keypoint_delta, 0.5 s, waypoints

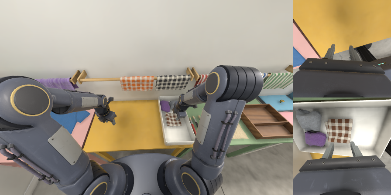R 226 656 393, -2 99 14, 14 14 -98, 54. L -244 606 311, 0 100 0, 93 0 -37, 45. Base. Head -3 49. Camera 803, 0 75 66, 100 0 0

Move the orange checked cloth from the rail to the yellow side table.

R476500496499499499499499499 L500500500 B503476501 E499500
